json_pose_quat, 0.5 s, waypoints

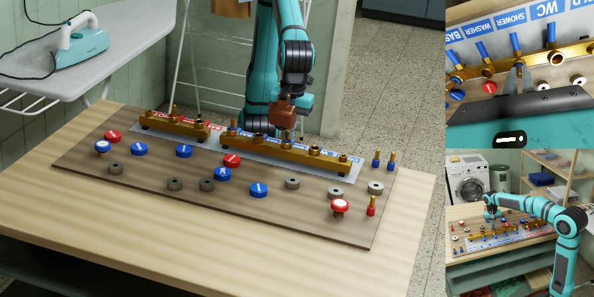R 546 323 100, 0 0 -100, -16 99 0, 10. Base. Camera 2171 1005 1004, -77 -42 -48, -50 86 6
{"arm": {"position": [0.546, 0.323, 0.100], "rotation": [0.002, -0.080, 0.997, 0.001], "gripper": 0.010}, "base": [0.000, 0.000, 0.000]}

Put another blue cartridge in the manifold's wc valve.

{"arm": {"position": [0.547, 0.324, 0.106], "rotation": [0.001, -0.080, 0.997, 0.000], "gripper": 0.038}}
